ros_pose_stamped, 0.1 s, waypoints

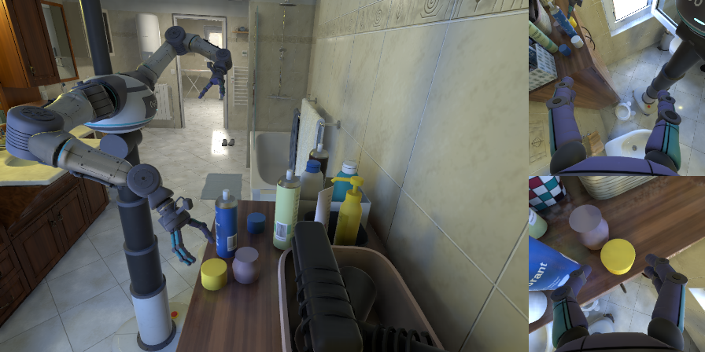R 348 -514 71, 64 -34 -69, -47 -89 0, 57, tips 0 -34 97, 8 35 98, -8 35 98. L 305 81 276, -22 -72 -65, -85 47 -23, 83, tips 0 50 96, 8 -49 97, -8 -49 97. Camera 436 -962 441, 6 90 -42, 100 -5 4
right_pose: {position: {x: 0.3476, y: -0.5145, z: 0.0706}, orientation: {x: 0.893, y: -0.220, z: 0.381, w: 0.095}}
right_gripper: {position: 0.0570}
right_thumb: {thumb_x: 0.0000, thumb_y: -0.0337, thumb_z: 0.0972}
right_index: {index_x: 0.0076, index_y: 0.0346, index_z: 0.0976}
right_middle: {middle_x: -0.0076, middle_y: 0.0346, middle_z: 0.0976}
left_pose: {position: {x: 0.3047, y: 0.0814, z: 0.2762}, orientation: {x: 0.419, y: -0.807, z: 0.296, w: 0.292}}
left_gripper: {position: 0.0832}
left_thumb: {thumb_x: 0.0000, thumb_y: 0.0500, thumb_z: 0.0960}
left_index: {index_x: 0.0076, index_y: -0.0494, index_z: 0.0967}
left_middle: {middle_x: -0.0076, middle_y: -0.0494, middle_z: 0.0967}

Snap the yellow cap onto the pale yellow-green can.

right_pose: {position: {x: 0.3478, y: -0.5144, z: 0.0709}, orientation: {x: 0.893, y: -0.224, z: 0.379, w: 0.094}}
right_gripper: {position: 0.0666}
right_thumb: {thumb_x: 0.0000, thumb_y: -0.0395, thumb_z: 0.0961}
right_index: {index_x: 0.0076, index_y: 0.0386, index_z: 0.0967}
right_middle: {middle_x: -0.0076, middle_y: 0.0386, middle_z: 0.0967}
left_pose: {position: {x: 0.3050, y: 0.0815, z: 0.2768}, orientation: {x: 0.419, y: -0.807, z: 0.296, w: 0.292}}
